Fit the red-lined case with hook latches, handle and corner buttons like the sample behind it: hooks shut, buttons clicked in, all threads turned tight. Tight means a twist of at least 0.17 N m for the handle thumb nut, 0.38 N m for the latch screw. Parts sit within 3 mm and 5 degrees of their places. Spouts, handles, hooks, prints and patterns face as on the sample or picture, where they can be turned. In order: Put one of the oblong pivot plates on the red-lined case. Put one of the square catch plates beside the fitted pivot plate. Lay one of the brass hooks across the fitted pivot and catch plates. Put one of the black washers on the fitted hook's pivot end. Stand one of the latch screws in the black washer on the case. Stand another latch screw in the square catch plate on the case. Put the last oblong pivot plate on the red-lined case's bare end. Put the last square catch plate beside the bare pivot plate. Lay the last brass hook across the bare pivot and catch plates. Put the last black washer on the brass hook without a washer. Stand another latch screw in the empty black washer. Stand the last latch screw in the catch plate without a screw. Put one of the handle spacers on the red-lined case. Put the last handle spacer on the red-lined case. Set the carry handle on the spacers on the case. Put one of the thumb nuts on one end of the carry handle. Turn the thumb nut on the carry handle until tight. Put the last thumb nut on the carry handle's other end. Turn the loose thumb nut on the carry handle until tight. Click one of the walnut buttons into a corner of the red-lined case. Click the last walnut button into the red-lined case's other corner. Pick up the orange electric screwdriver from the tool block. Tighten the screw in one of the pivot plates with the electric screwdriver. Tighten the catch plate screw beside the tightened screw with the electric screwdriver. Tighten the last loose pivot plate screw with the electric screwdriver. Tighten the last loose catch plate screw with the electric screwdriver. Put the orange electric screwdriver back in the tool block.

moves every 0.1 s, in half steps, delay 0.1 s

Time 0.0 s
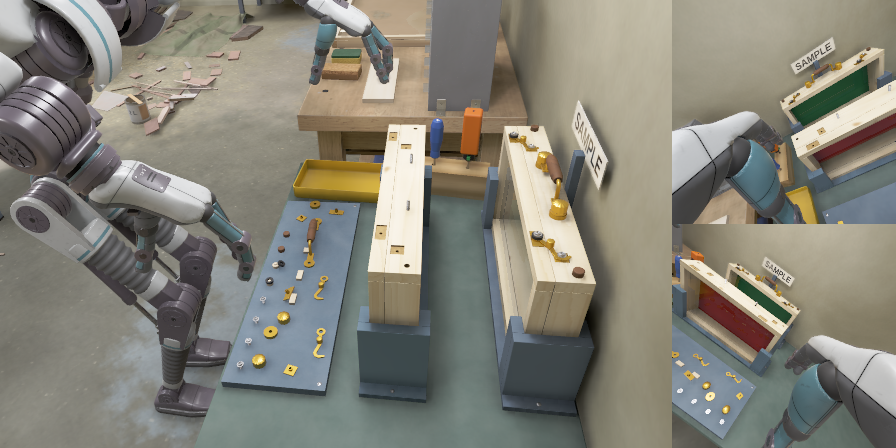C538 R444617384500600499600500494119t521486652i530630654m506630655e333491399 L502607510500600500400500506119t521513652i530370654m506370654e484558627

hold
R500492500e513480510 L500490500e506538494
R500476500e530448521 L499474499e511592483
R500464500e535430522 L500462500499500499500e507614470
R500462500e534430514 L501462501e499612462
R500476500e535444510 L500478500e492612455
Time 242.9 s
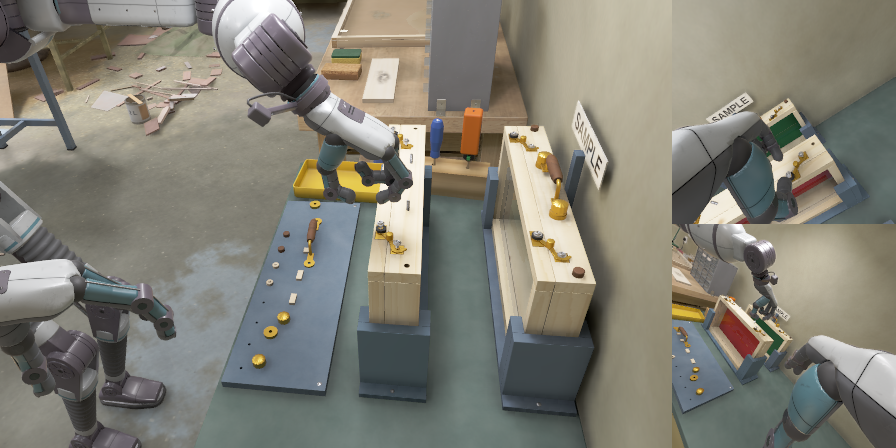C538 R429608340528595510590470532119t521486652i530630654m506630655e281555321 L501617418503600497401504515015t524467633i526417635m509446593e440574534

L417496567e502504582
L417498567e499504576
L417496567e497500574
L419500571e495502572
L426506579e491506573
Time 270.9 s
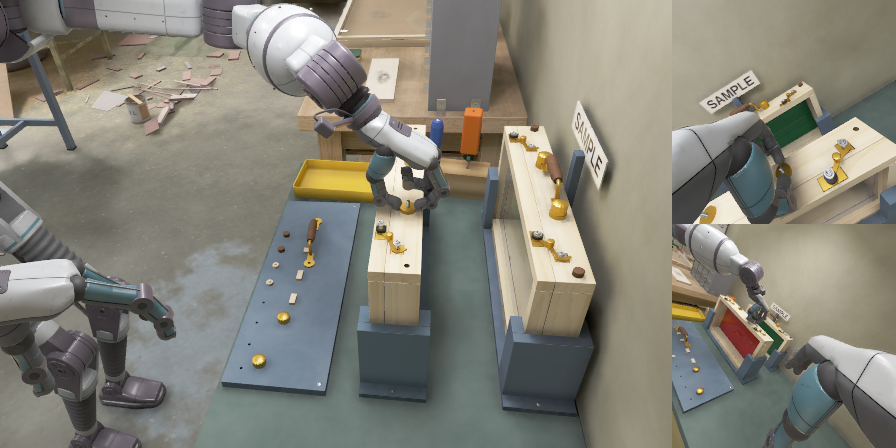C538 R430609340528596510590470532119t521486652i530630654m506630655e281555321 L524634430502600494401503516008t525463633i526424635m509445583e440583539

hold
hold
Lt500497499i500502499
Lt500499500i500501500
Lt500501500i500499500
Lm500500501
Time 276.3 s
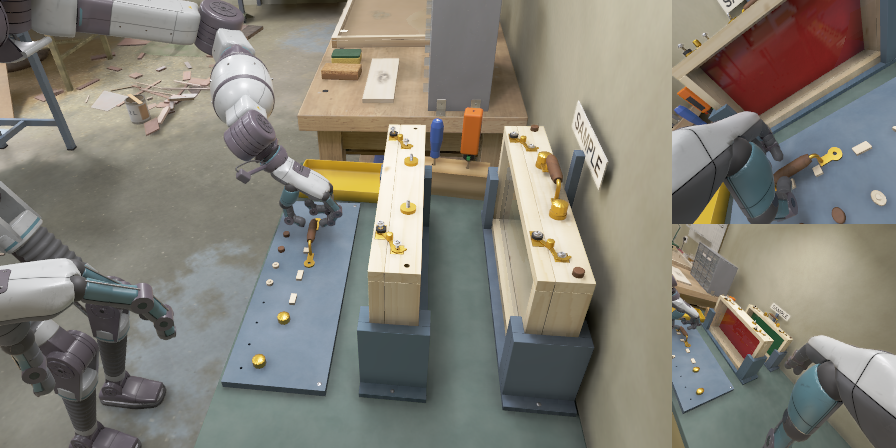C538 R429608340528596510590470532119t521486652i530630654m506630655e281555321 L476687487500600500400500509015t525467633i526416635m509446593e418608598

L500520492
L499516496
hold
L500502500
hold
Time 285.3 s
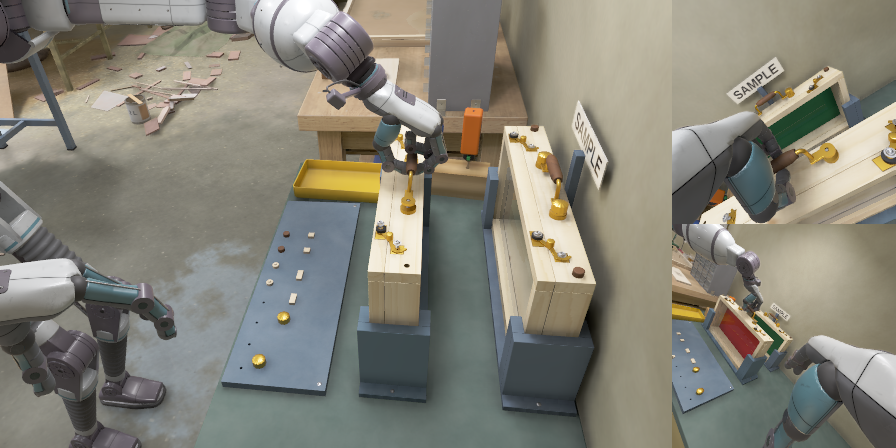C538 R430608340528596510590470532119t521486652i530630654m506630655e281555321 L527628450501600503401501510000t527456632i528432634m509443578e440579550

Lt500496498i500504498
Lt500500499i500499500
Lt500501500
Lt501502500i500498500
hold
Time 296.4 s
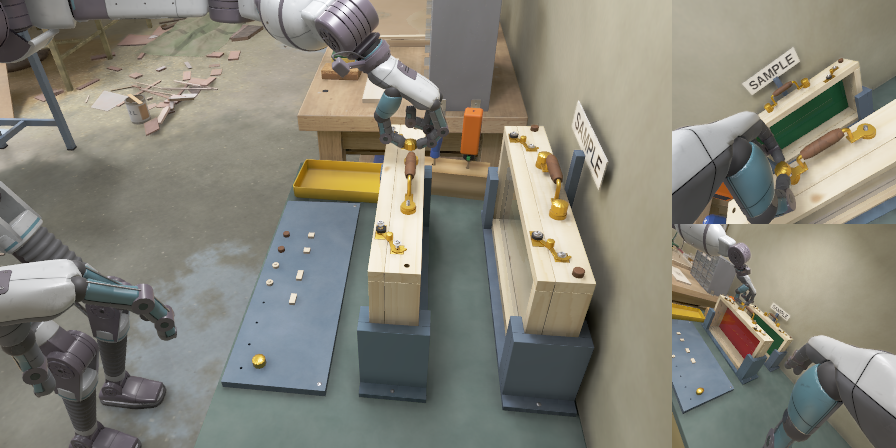C538 R430609340528596510590470532119t521486652i530630654m506630655e281555321 L530627468500600500401500515008t524463633i526424636m508444579e438580567

hold
L500502500
hold
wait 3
L499502499
L500504500
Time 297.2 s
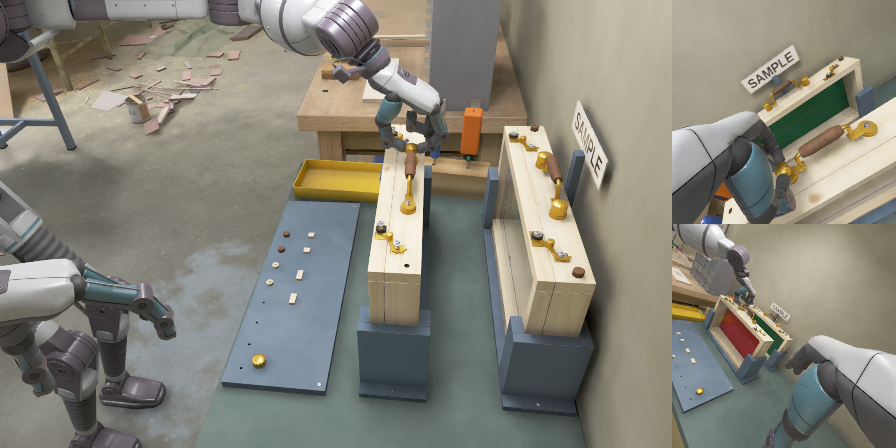C538 R429608340528596510590470532119t521486652i530630654m506630655e281555321 L529628468500600500401500515008t524463633i526424636m508444579e437580567

L500504500
L500502500
L500502500
hold
L500502500
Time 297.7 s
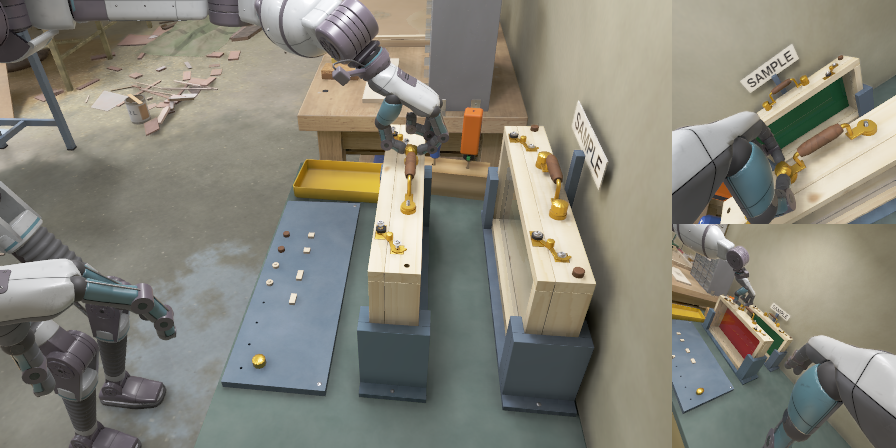C538 R430609340528596510590470532119t521486652i530630654m506630655e281555321 L529629468500600500401500515008t524463633i526424636m508444579e437581567

hold
L500504500
L500504500
L500506500
L500508500
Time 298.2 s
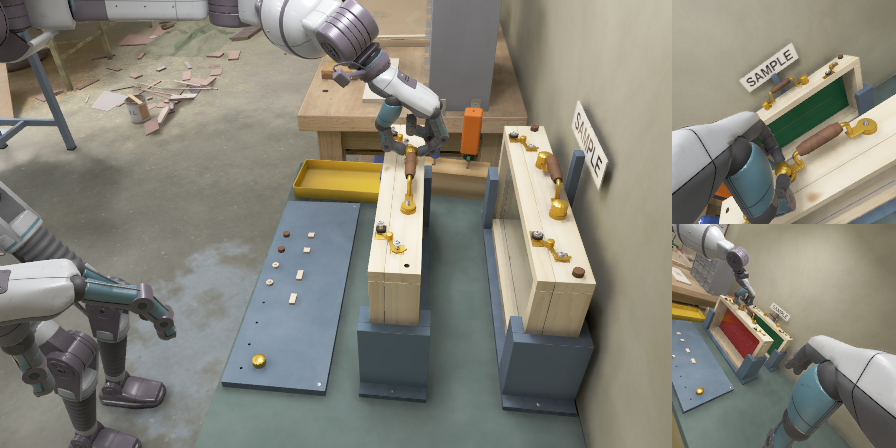C538 R430609340528596510590470532119t521486652i530630654m506630655e281555321 L530630468500600500401500515008t524463633i526424636m508444579e437581567

L500508500
L500500500
hold
L500500500
hold
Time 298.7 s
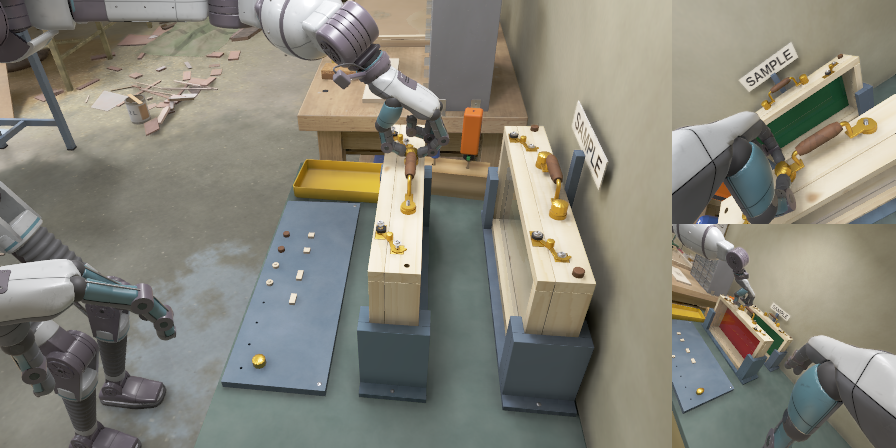C538 R429608340528596510590470532119t521486652i530630654m506630655e281555321 L530630468500600500401500515009t524463633i526423636m508444579e437582567

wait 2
Lt501496499i501505498
Lt500498499i500502499
Lt500501500i500499500
hold
Lt500501500i500499500
Lt500501500i500499500
Lt500503500i500498500
Lt500504500i499496499
Lt500503500i499497500m500500501
Lt501500500i499497500m500501506
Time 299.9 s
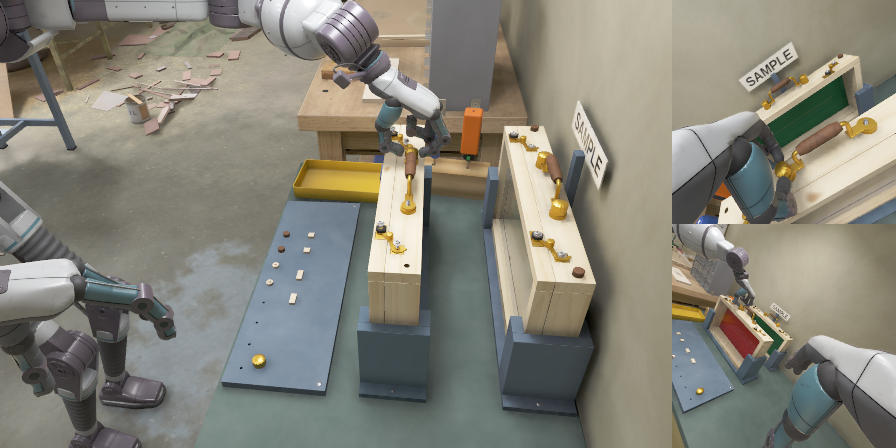C538 R430608340528596510590470532119t521486652i530630654m506630655e281555321 L530630468500600500401500515015t524468633i526419635m508444579e437582567

Lt500498500i500499500m500500507
Lt500498500m500500507
Lm500500507
Lm500501506
Lm500501505
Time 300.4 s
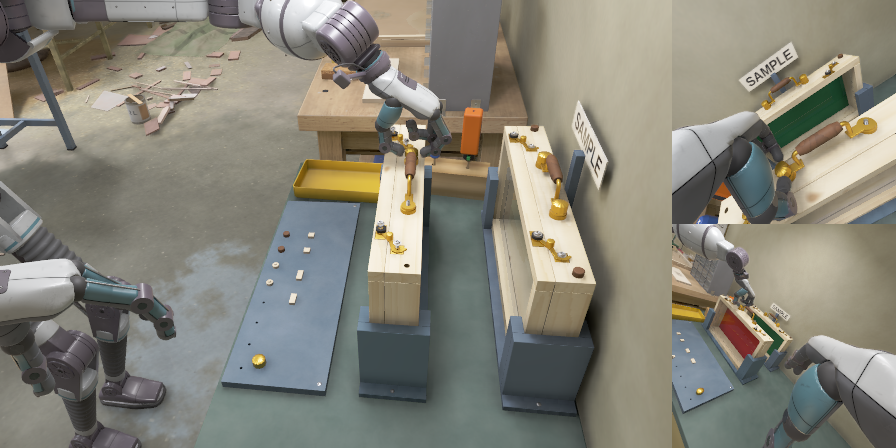C538 R429608340528596510590470532119t521486652i530630654m506630655e281555321 L530630468500600500401500515014t524466633i526418635m508445590e437582567

Li500501500
L499494499t500496500i500505500
L499488499t500495500
L499482499500496500500t500496500i501505500
L500482500500488500500
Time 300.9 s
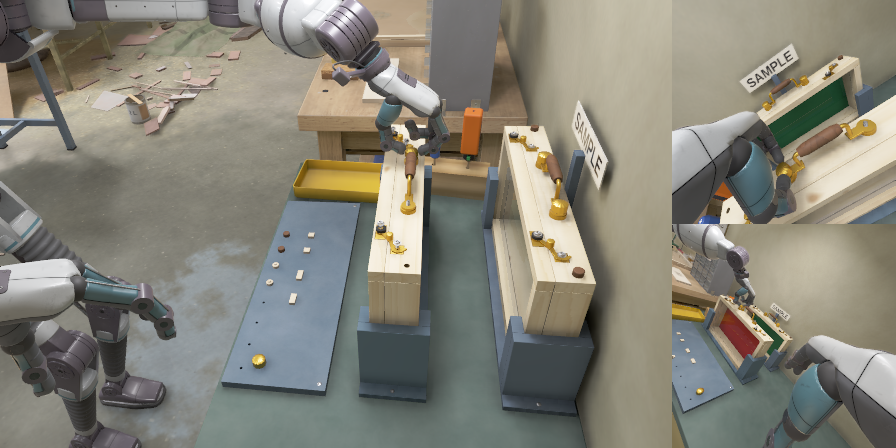C538 R430608340528596510590470532119t521486652i530630654m506630655e281555321 L529628468500600500401500514007t524462633i526423635m508446593e438581566

L499488499500458500500t500499500
L497496500500420500500t500499500i499500500e512490435
L497500497500400500500t500498500i500499500
L499498496503398500500t500500499i500502499
L497502494504430499500t500500499i500501500e505494414
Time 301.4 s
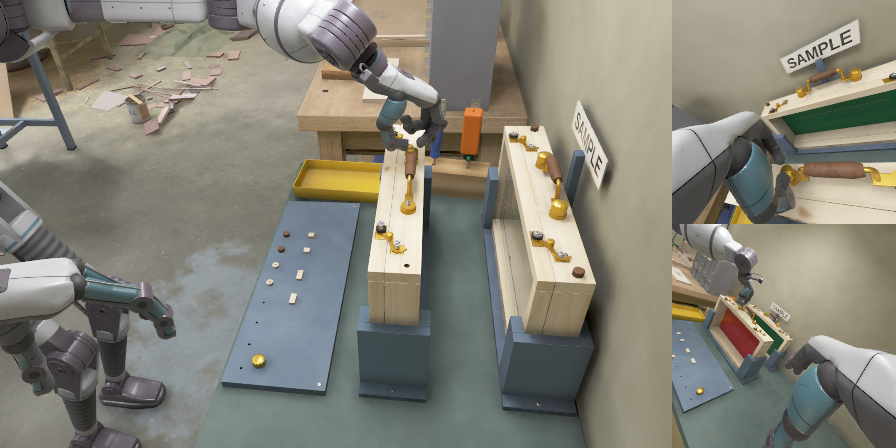C538 R429609340528596510590470532119t521486652i530630654m506630655e281555321 L529626468500600498414499448004t524460633i527424635m508446593e440580549

L497500497504470499500t500499500i500501500
Lt500497499i500502499m500500498
Lt500500501i500501500m500499500
Lt500500501i500499500
Lt500500501i500499501m500500501
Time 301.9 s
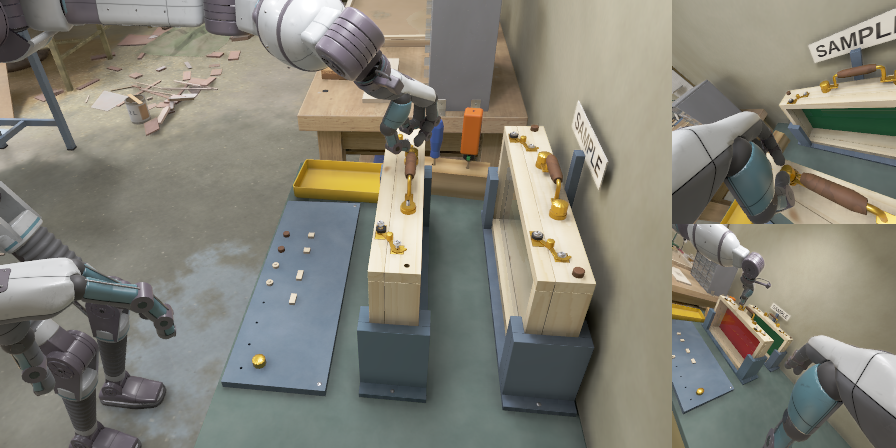C538 R429608340528596510590470532119t521486652i530630654m506630655e281555321 L529626468500600500422500437003t524459633i527425635m508445592e440579544

L501502496
hold
L501502499
hold
hold
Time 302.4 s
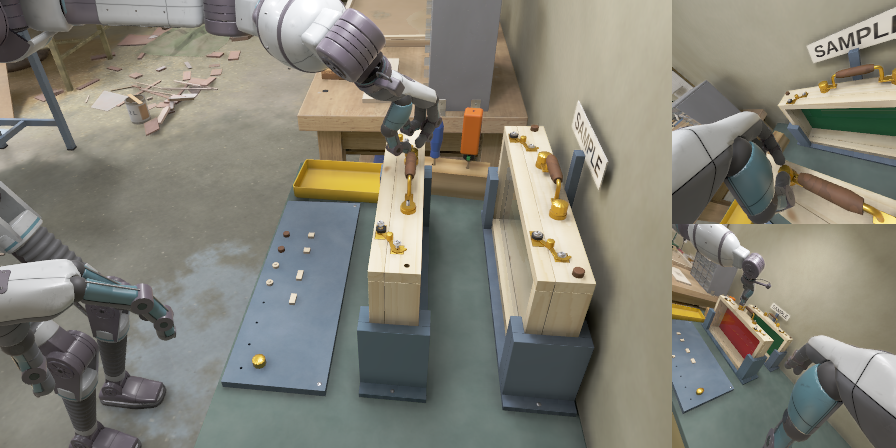C538 R429608340528596510590470532119t521486652i530630654m506630655e281555321 L529627467500600500422500437003t524459634i527425636m508446593e440579543

hold
L499510501
L499518501500506500500
L501514501499546501500
L504514501500588503500e493506596
L503514503500606503500e489506606
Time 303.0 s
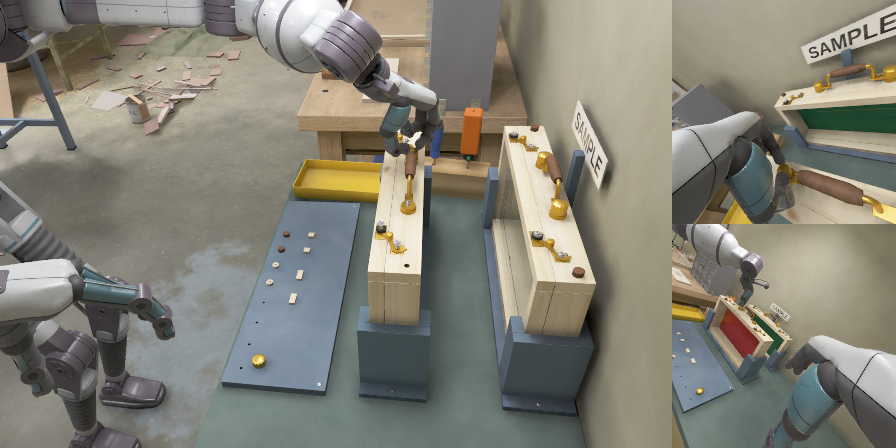C538 R429609340528595511590470532119t521486652i530630654m506630655e281555321 L529628467500600500410500456003t524459633i527424635m508446593e439579554

L503514503499608501500e488508593
L504514501499598501500e488500573
L504514501499588501500i499500501e490500552
L503512500499582501500e493510532
L504512499497576503500e494518514
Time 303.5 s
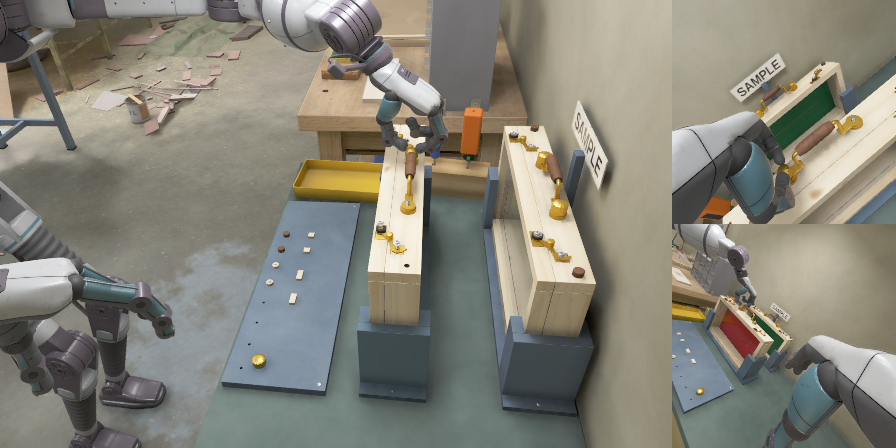C538 R429608340528595510590470532119t521486652i530630654m506630655e281555321 L529627467500600501413500550004t524460633i527425635m508446593e437579570

L504512499497574503500e499522496
L504510499499568501500t500498500e500520483
L504504499499544501500e502510484
L504496499499512501500i499499502
L503496500500474500500t500498500e497504508
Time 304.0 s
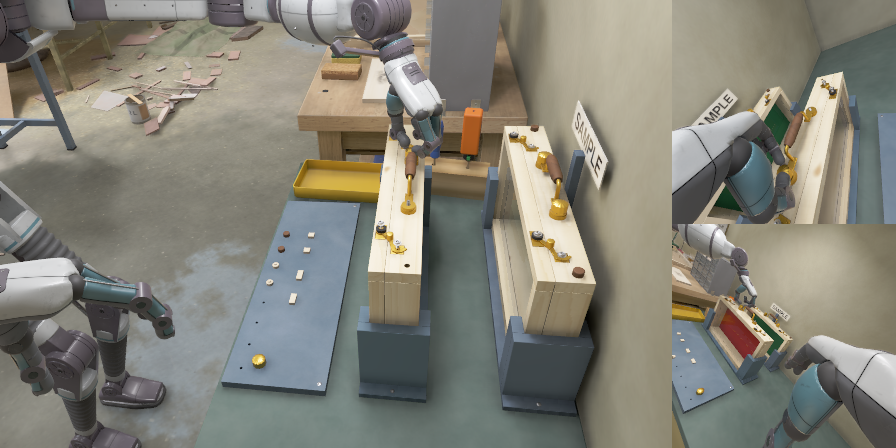C538 R429609340528596510590470532119t521486652i530630654m506630655e281555321 L530627467500600500444500583003t524460633i527425635m508446593e437582568

L500498500500444500500t500498500e493526510
L496500501500428500500t501500500i500501499e492548500
L496500501501418499500t500501500e492568477
L499500499501408499500e493576450
L497502497501398499500
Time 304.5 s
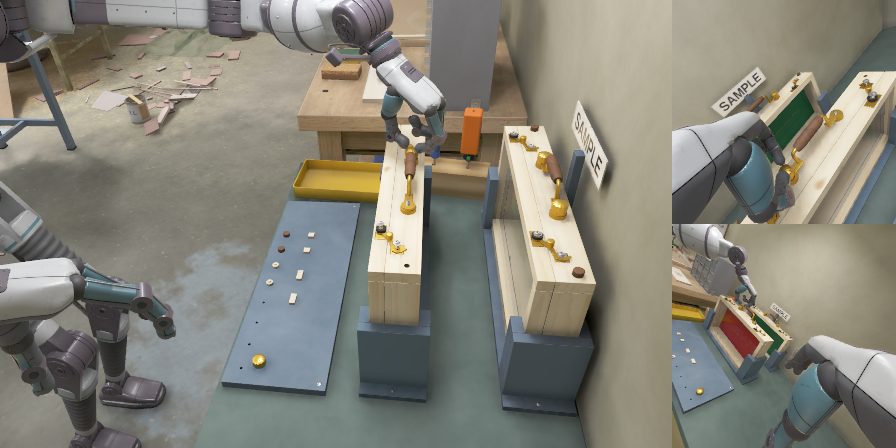C538 R429608340528595510590470532119t521486652i530630654m506630655e281555321 L529627468499600500408499539002t524458633i526425636m508446593e435595564

L497502497503392497500
L499498499504388496500
L496500499504388499500
L496504496504416499500
L497512497506460500500
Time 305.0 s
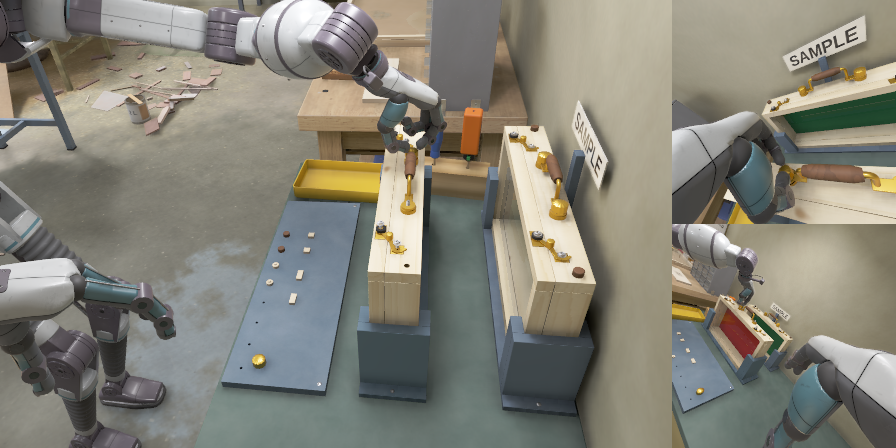C538 R429608340528596510590470532119t521486652i530630654m506630655e281555321 L529627467500600498417499445003t524459633i526425636m508446593e437596541

L501514501503518500500
L501514501501572501500
L501514504501604501500
L503514503501614501500i500500501
L504512501499608501500
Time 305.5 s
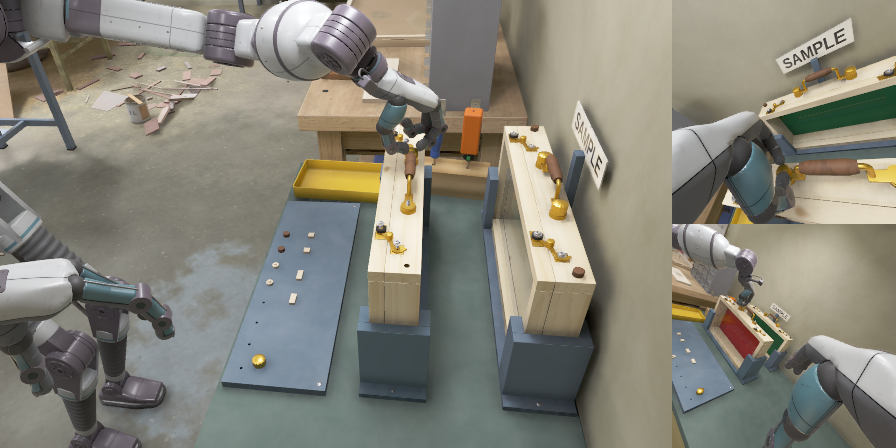C538 R429608340528595510590470532119t521486652i530630654m506630655e281555321 L529628467500600501401500487003t525459633i527425635m508446593e436599556

L504512501499598501500
L504512501499592501500e493498538
L504512501499586501500t499498500e498494518
L506512500497582503500i499499502e501496496
L506508500497570503500e504496484
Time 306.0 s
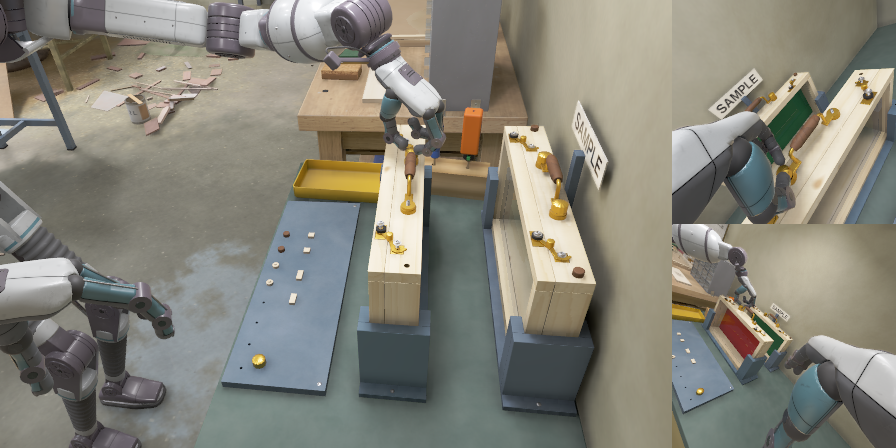C538 R429608340528595510590470532119t521486652i530630654m506630655e281555321 L529628467500600501431499572004t524460633i527425635m508446593e435598563

L506500500499538501500e504492487
L503496500500500500500t500498500i500498501e499508496
L500496500500456500500e489536497
L497500500500426500500i500500499
L497498500499414499500t501501500
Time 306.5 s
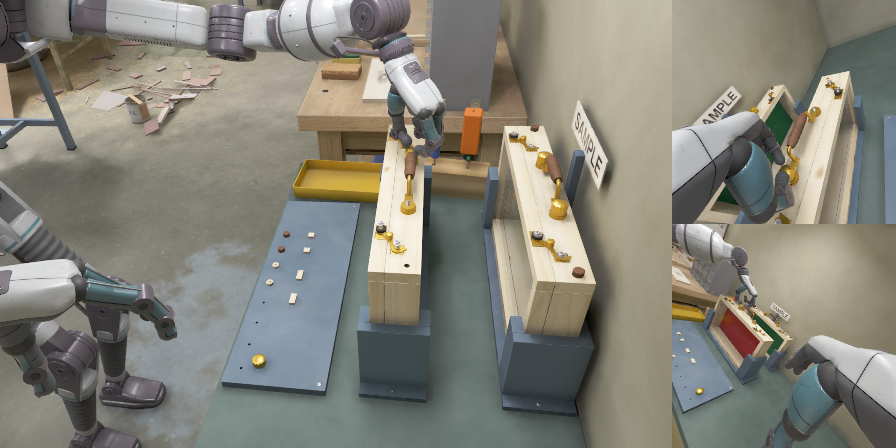C538 R430609340528596510590470532119t521486652i530630654m506630655e281555321 L530627467499600500428499569002t524458633i527424636m508446593e434602562

L497498500500412497500
L497500500501408499500t500501500
L499500499503398500500
L497502497503392500500
L496500496504388499500
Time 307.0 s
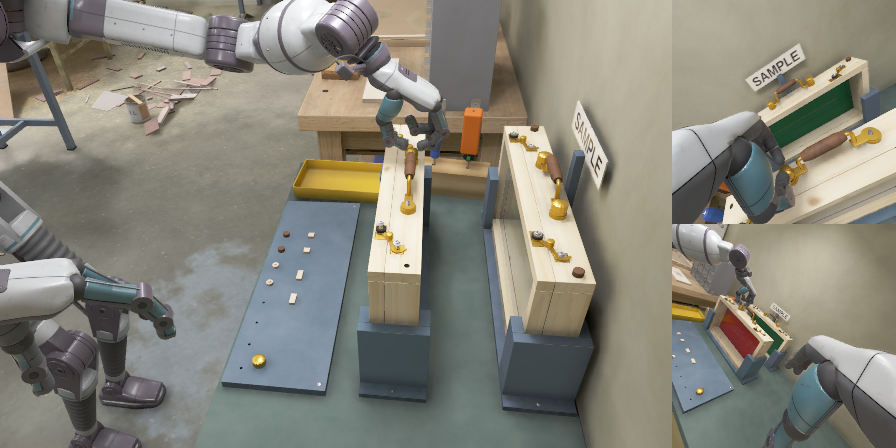C538 R430608340528596510590470532119t521486652i530630654m506630655e281555321 L529627468499600498401499489003t524459633i526424635m508446593e435604550

L496502499504400499500
L497508497504442499500
L499514499504496499500
L501512501503554500500
L503512503501594501500i500501501
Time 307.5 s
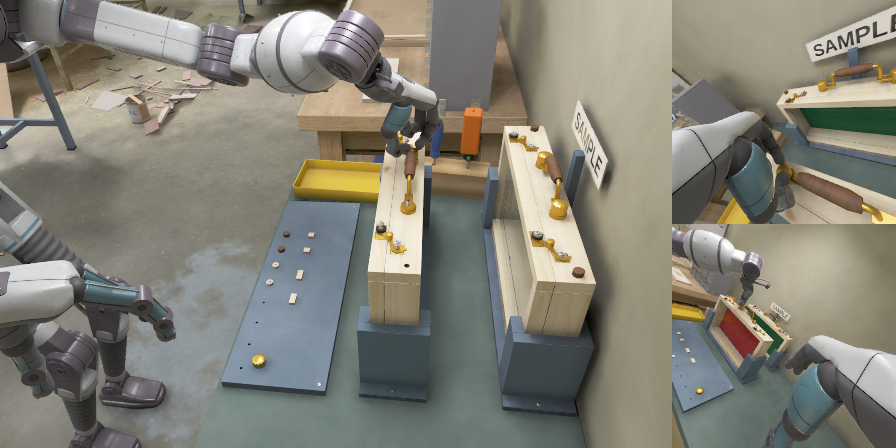C538 R429609340528595510590470532119t521486652i530630654m506630655e281555321 L529628467501600499417500444004t524459633i526424635m508446593e435604541

L503512503501610501500
L504512501501610501500
L504512501499604501500i500501501e491502571
L504512501497598503500t500498501e494496551
L503512500497594503500e500492525
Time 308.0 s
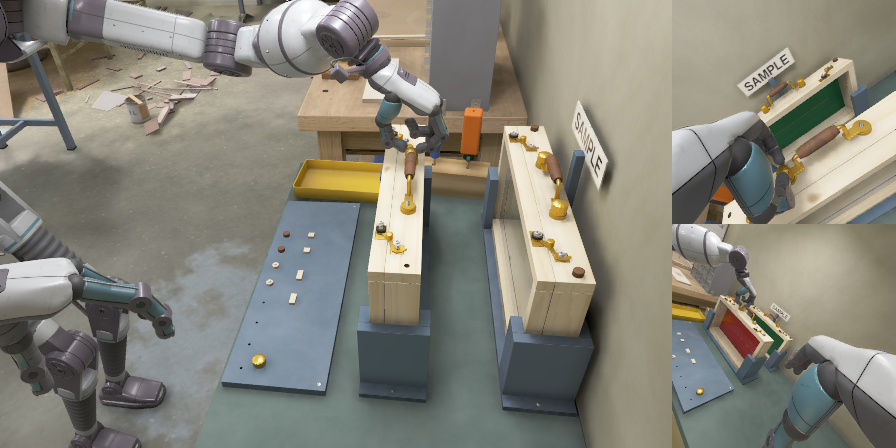C538 R429608340528595510590470532119t521486652i530630654m506630655e281555321 L529628467500600501410500544004t524460633i527425635m508446593e433605560

L504512499499590501500e506486506
L506510497499578501500i500501501e510468499
L506502500499544501500t500497500i500500501e508468500
L506496500499504501500
L501496501499462501500i500500501e494514511
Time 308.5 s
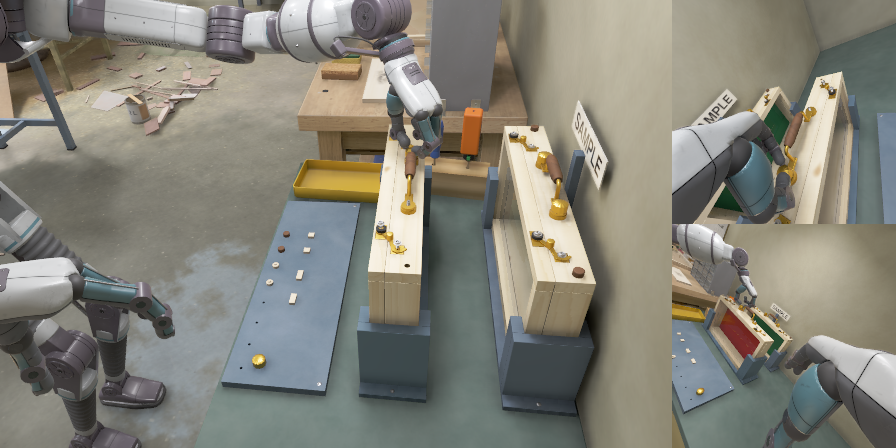C538 R429608340528595510590470532119t521486652i530630654m506630655e281555321 L530627467500600501442499581003t524459634i527425636m508446593e435599561

L499498501499432499500i499500500
L497500503500418497500i500500499
L497498500501414499500t501500500
L497500497501410499500t500501500
L497502497501400499500
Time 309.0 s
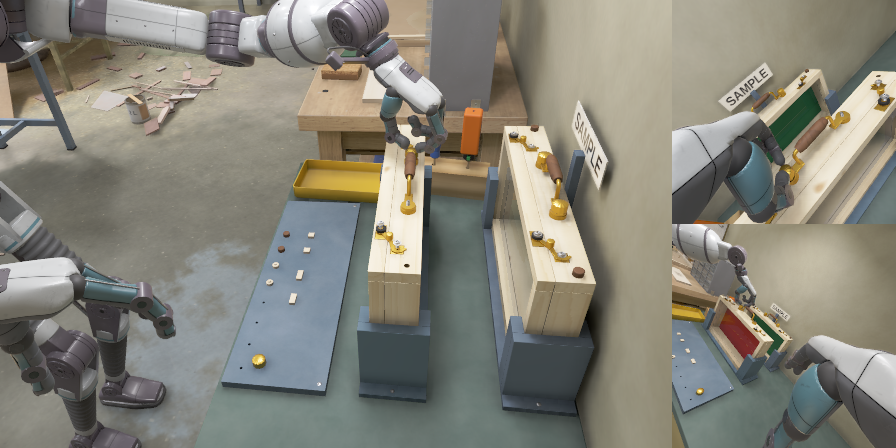C538 R429608340528596510590470532119t521486652i530630654m506630655e281555321 L529627468499600499405499530001t524457633i527425635m508446593e434603559

L499502499501392499500e509492421
L497498497503388500500t500501500
L497500497504396499500
L496510496504434499500
L499516499506482500500
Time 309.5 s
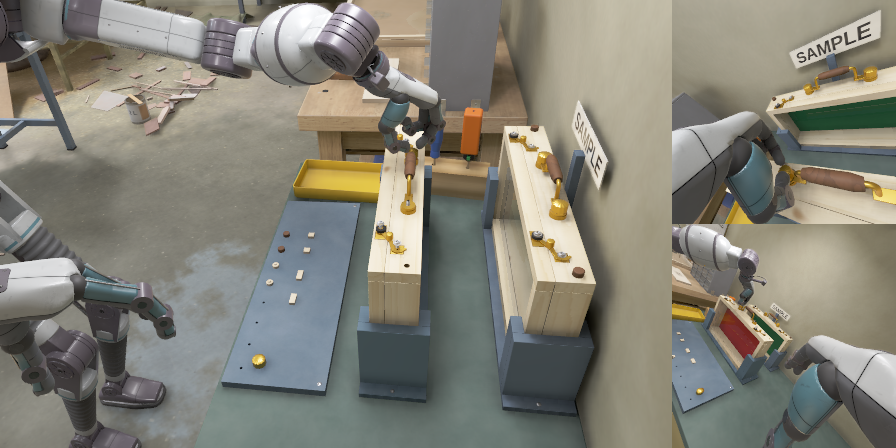C538 R429609340528596510590470532119t521486652i530630654m506630655e281555321 L529628467500600498419499441003t524459633i527425635m508446593e435601537

L500514503504542501500
L503512503501588501500i500500501
L503512503501610501500
L504512501500612500500
L504512501499604501500
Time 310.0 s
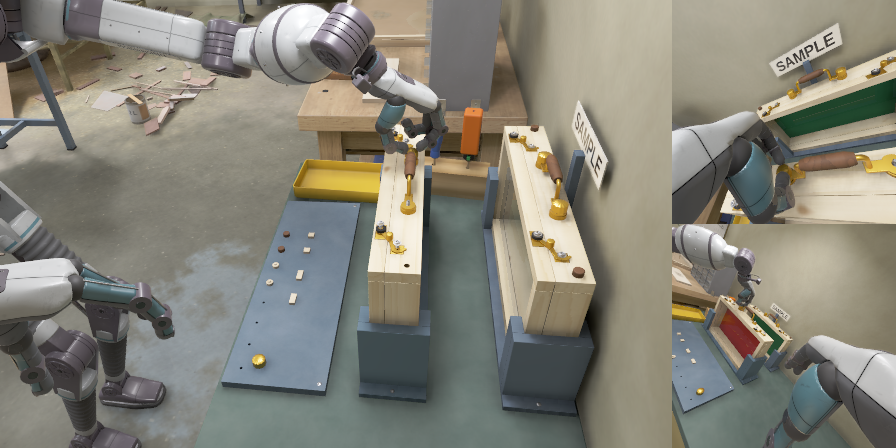C538 R429608340528595510590470532119t521486652i530630654m506630655e281555321 L529628467500600501400500496003t524459633i527425634m508446593e434604555

L504512501497596503500i499500502e495498552
L506512500497590503500
L506512500499588501500t500498500
L506512500499584501500i499499502
L504512499499556501500
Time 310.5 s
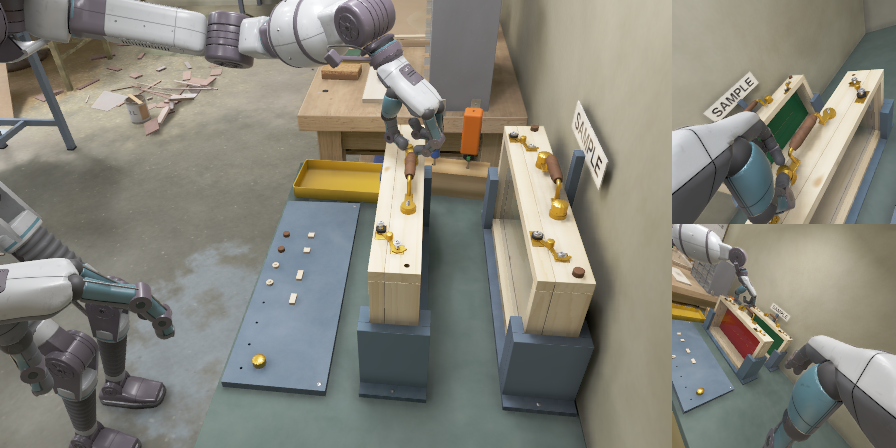C538 R429608340528595510590470532119t521486652i530630654m506630655e281555321 L529628467500600501431500572004t524460633i527426635m508446593e434602560

L506512500499524501500t500497500i499498502
hold
L503512500t500496500
Li499498502
L503506500i499498502
